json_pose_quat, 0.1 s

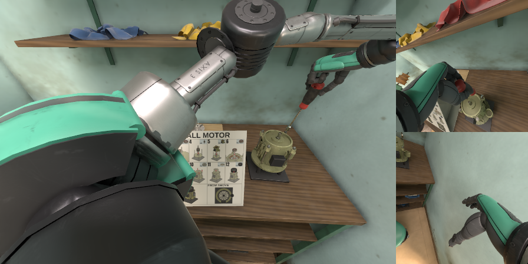R 259 -376 481, 0 0 -100, 99 14 0, 96, tips 15 -12 123, 21 106 124, 4 106 125, -13 107 122, -28 104 102. L 616 238 400, 21 15 -97, 2 -99 -15, 14, tips 15 -26 124, 15 -66 125, 7 -45 63, -10 -43 56, -22 -42 51. Base. Head 57 39. Camera 50 72 586, 42 65 -63, 84 -55 -1
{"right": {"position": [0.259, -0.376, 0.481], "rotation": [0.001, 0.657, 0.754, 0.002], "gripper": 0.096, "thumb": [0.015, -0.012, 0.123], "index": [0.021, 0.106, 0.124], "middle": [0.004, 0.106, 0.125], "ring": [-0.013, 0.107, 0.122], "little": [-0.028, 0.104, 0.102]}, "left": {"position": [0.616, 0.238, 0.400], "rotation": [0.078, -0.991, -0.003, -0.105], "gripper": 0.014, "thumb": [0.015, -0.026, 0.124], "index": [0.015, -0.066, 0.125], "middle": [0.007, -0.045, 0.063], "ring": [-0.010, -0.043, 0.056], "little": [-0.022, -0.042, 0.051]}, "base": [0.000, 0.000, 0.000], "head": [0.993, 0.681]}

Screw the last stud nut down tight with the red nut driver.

{"left": {"position": [0.615, 0.239, 0.397], "rotation": [0.081, -0.992, -0.007, -0.101], "gripper": 0.000, "thumb": [0.020, -0.064, 0.108], "index": [0.022, -0.029, 0.107]}, "head": [0.992, 0.681]}
